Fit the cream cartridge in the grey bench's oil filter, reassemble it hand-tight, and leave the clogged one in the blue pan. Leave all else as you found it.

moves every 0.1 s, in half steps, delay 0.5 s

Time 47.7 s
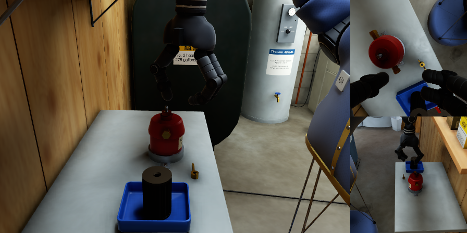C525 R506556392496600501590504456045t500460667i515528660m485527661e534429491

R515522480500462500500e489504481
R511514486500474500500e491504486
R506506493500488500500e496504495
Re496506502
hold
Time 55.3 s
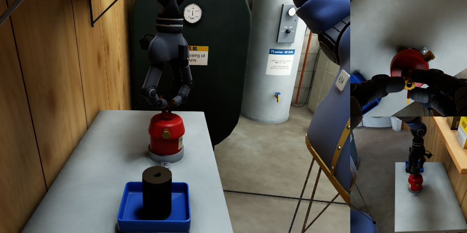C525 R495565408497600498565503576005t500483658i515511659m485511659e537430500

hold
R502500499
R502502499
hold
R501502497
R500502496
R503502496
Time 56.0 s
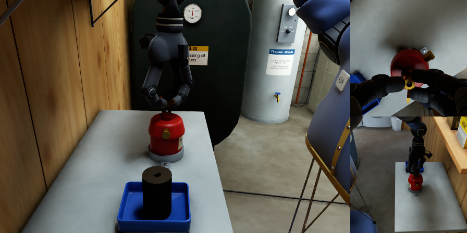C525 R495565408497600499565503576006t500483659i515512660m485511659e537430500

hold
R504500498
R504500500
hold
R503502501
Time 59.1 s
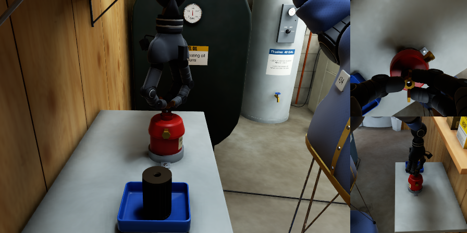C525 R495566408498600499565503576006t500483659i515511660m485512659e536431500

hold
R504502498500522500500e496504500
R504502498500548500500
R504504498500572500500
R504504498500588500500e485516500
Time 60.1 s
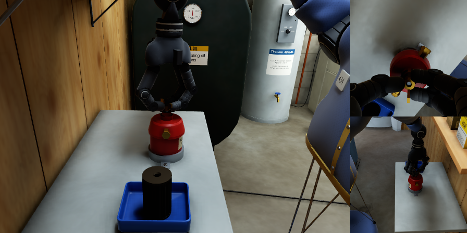C525 R494568408497600499593503535006t500483658i515511659m485512659e534434501

R504496498t500499500i500501500m500501500
R504488498t500498500i500502500m500502500
R505480497t500497500i500504500m500503500
R512472497t500496500i500505500m500504500
R520472495t500489500i500514500m500513500
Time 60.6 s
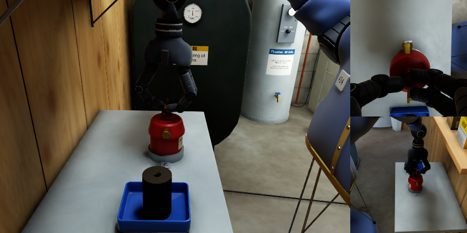C525 R494568408498600501598502483006t500482658i515511659m485512659e532436501

R525482493t500483503i500521503m500521503
R527494492t500482510i500527516m500527516
R523498493502502499500t500474517i500523516m500523516
R520498495t500479514i500523513m500522513e504494498
R512498497500500500500i500514506
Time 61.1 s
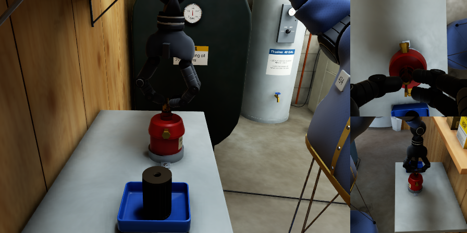C525 R497563408498600501598502482018t500476659i515517659m485517659e534434502

R505498497
Rm500503501
hold
hold
R504500505
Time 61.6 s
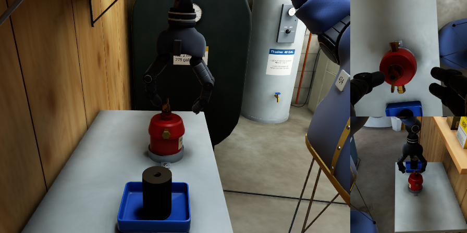C525 R502562407497600502598503481086t500444677i515553677m485552677e536432501

R510500511
R523500525
R539500531
R552498513
R559498484e509490496
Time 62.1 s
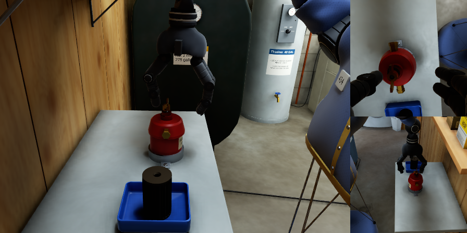C525 R502562407498600501598503481090t500443676i515556678m485556678e536432502

R545498455e495488465
R520498440e479494450
R488500442t500503500e473502451
R463500453e474508459
R448498478e481512482
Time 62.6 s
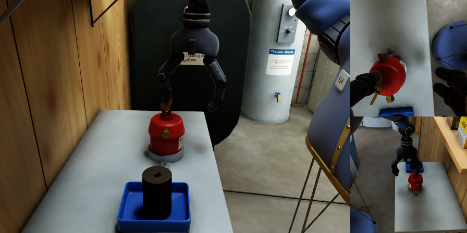C525 R513563411497600501598503481092t500441676i515556678m485556678e540431507

R443498505e488514503
R453498533t500498501e499512527
R472498553t500497501e510510546
R503498558t500496501e521506554
R531498552t500497500
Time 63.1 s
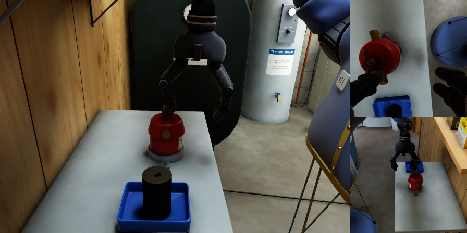C525 R508563399498600502598502481087t500446676i515556678m485556678e534431495

R553498528
R561498503
R555498472e500490482
R539498451t500503499e489488459
R512498437t500504499e478496448
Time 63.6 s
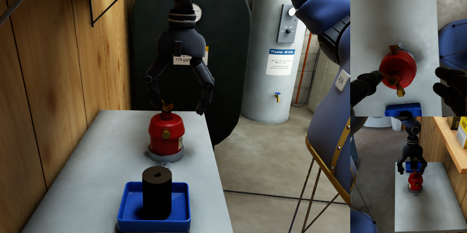C525 R504563411498600501598502482092t500441677i515556678m485556678e538432506

R485500439t500504499e472504449
R458500458e477508464
R443498482
R444498513t500499501
R456498538t500498501
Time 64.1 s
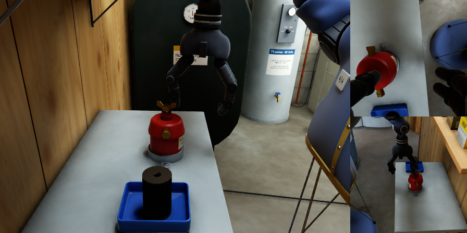C525 R515563404497600502598503481091t500442676i515556678m485556678e537430500

R481498553t500497501
R509498558t500497500e525502553
R537498547t500497500e527496545
R556498525e522496532
R561498494e510494507
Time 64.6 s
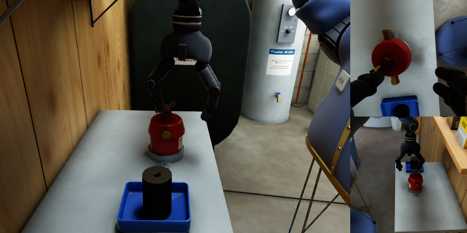C525 R502563403498600501598502482087t500446677i515556678m485556678e534432498

R555498467t500502500e497492479
R532498445t500503500e484494457
R506498438t500504500e475498447
R478500444t500504500e474504453
R455500459t500502500
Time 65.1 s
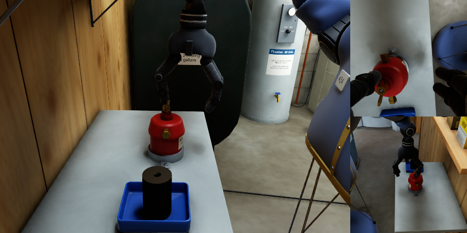C525 R511563412497600501598503482093t500440677i515556678m485556678e540431507

R442498490
R443498520
R463498544t500497500
R487498557e518504549
R516498554t500496500e527498549
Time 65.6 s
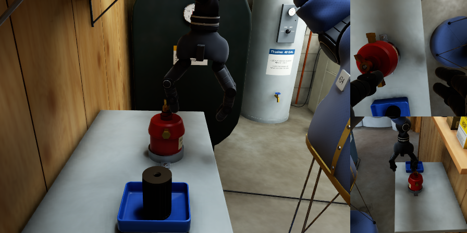C525 R510563399498600502598503481088t500445677i515556678m485556678e535430494

R542498542
R557498518
R562498491
R549498459t500502500e495490469
R530498442t500503500e483490450
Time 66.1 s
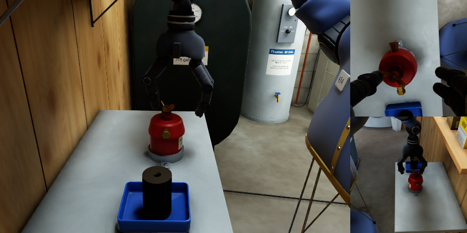C525 R503563410498600501598502482090t500443677i515556678m485556678e537432504

R498498439t500504500e476498449
R471500447t500504500
R450500468
R440498495
R449498528t500498500e499510522
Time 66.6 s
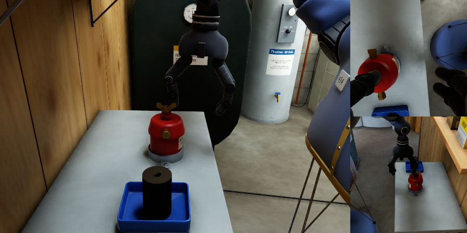C525 R515563406497600502598503481093t500440677i515556678m485556678e538429501

R467498553t500497500e514506544
R495498551t500496500
R517498532
R517498512t500498500
hold
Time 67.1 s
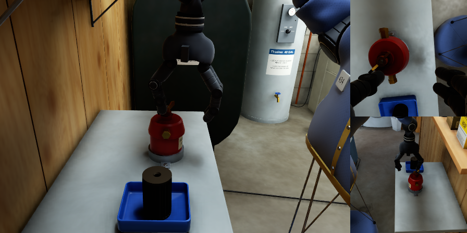C525 R503564401498600502598502481087t500446677i515556678m485556678e534431496

hold
Rt500501500
R507498501
R511498504t500502500
R511500506
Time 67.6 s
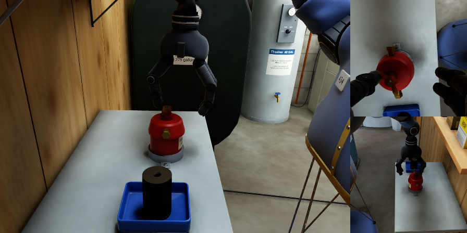C525 R503564409498600501598503482092t500441677i515556678m485556678e537432503

R513500505
R513498505t500503500
R512498503
R514498502t500504500
R516498501t500505500
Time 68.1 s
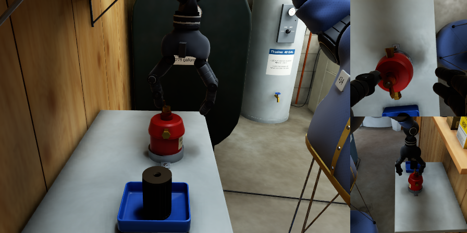C525 R505564410498600501598503482092t500441676i515556678m485556678e538432504

R515498500
R516498497t500507501
R518498496t500509501
R518498496t500511501
R517498494t500513500
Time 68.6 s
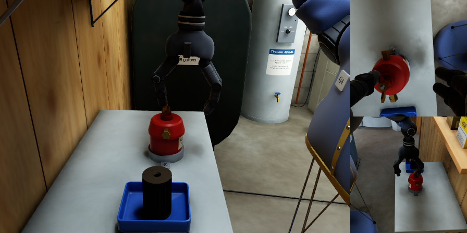C525 R507564411497600501598503482094t500439676i515556678m485556678e539432506

R517498494t500515500e501498497
R518498492t500517500e502496495
R519498489t500519500
R518498487t500521500
R517498483t500523499
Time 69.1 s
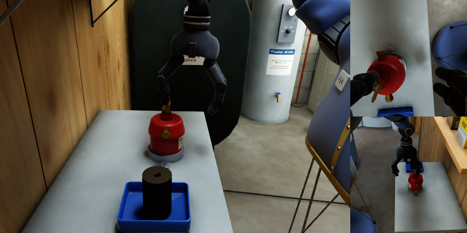C525 R510564411497600501598503482097t500436677i515556678m485556678e539431506

R518498481t500525499
R518498478t500526499
R501498497500500500500t500529499
Rt500531498
R505498497t500528498
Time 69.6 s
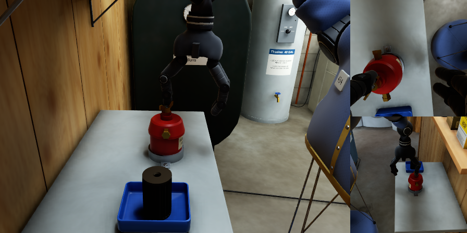C525 R511564410497600502598503480099t500434676i515556678m485556678e539430504

Rt500526497
hold
hold
R504494498t500525498
R496486502t500525498
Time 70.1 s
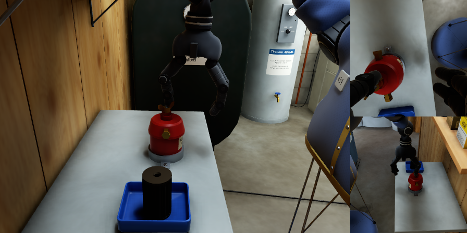C525 R510564410497600502597503477092t500441676i515556678m485556678e539431504

R495474503500496500500
R497460499
R512442497t500514498e536474510
R527434496t500503499
R554448497t500476502i500508500m500508500
R576466498t500470502i500510500m500510500e538482520
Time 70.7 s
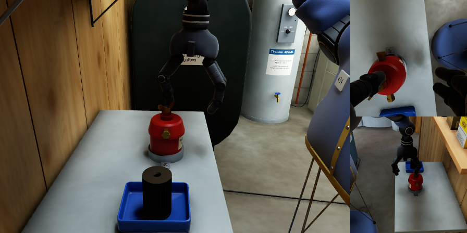C525 R508562411498600502598502479081t500452677i515556678m485556678e540430506

R592474499t500474501e542482520
R596476497e541484521
R577482495e528490518
R548488495e515496513
R521494497
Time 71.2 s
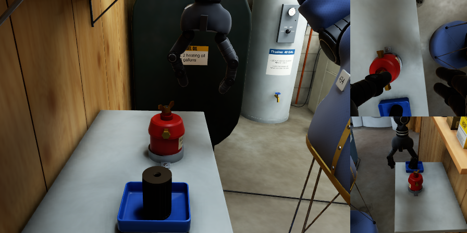C525 R519549411497600502598504480093t500446677i515561678m485561678e551423509

hold
R504498498
hold
hold
hold
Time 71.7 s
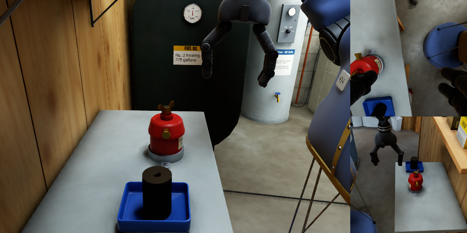C525 R535545411496600502598504480109t500433677i515565678m485565678e558420512

hold
hold
hold
hold
hold
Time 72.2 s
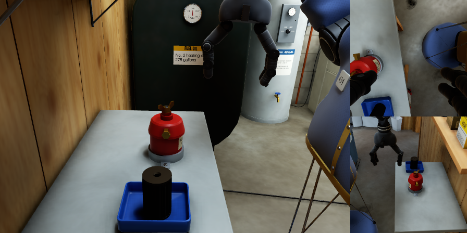C525 R536545411497600502598503480109t500433677i515565678m485565678e558420512

hold
hold
hold
hold
hold
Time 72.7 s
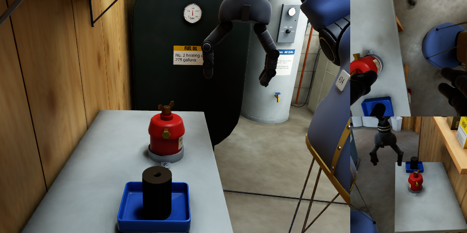C525 R536545411497600502598503480109t500433677i515565678m485565678e558420512

done
